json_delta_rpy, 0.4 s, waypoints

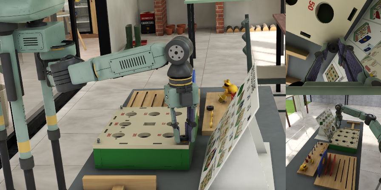R 723 -391 104, 0 0 -100, 89 45 0, 25. Base. Camera 876 -1641 611, -20 94 -29, 98 18 -7

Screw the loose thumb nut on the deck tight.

{"arm": {"position": {"x": 0.0, "y": -0.6, "z": -0.1}, "rotation": {"roll": 0.0, "pitch": 0.0, "yaw": -52.1}, "grip": 0.00}, "base": {"forward": 0.1, "left": 0.0, "turn_left": 0.0}}
